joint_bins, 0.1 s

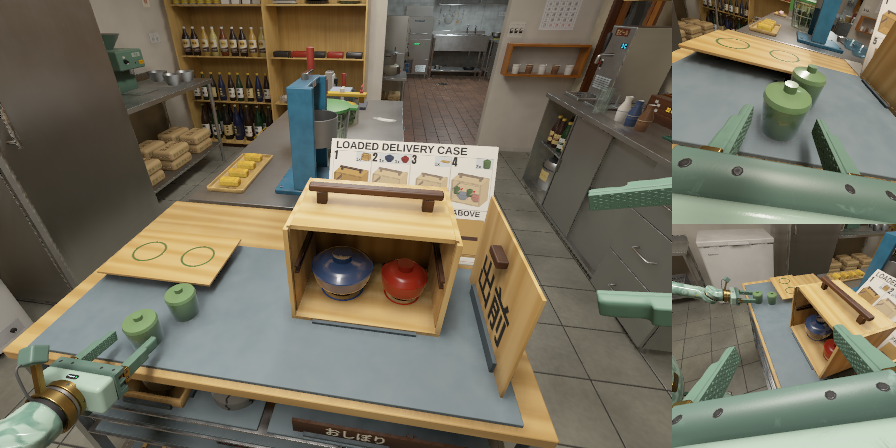R joints 47 52 -1 129 -102 90 -52, 419 -185 1203, 35 85 -40, 93 -27 25, 110. L joints -20 52 2 109 -38 -15 -84, 479 436 871, 97 -1 -24, -1 -100 0, 70. Torso joints 314. Base. Head 9 33. Camera 163 13 1370, 83 12 -55, 15 -99 0

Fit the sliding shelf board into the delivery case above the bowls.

128 128 127 128 128 128 128 255 120 128 137 134 134 129 134 163 128 128 128 128 128 128
